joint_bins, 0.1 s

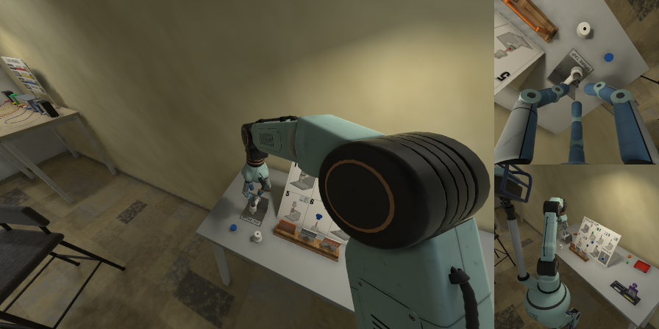R joints -28 27 82 -4 64 -57, 478 259 172, -1 0 -100, 4 100 0, 27, tips 0 -21 147, 19 11 146, -19 11 147. Torso joints 267. Base. Camera 57 223 666, 76 11 -65, 15 -99 0

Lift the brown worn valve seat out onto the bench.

128 128 128 128 128 128 50 128 128 128 128 128 128 128 128 128 128 128 128 128
